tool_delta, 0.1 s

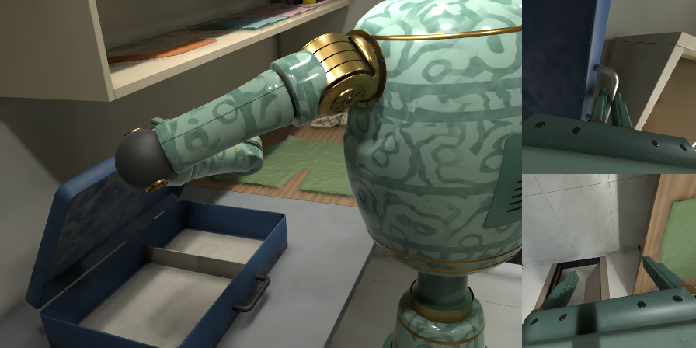R 495 565 1396, 15 91 39, -94 0 34, 110. L -249 314 1040, -88 -22 43, 20 -98 -9, 10. Base. Camera 748, -3 39 92, 100 9 0

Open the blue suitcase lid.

R499500501500500500500 L498499502499500499497 B500500500
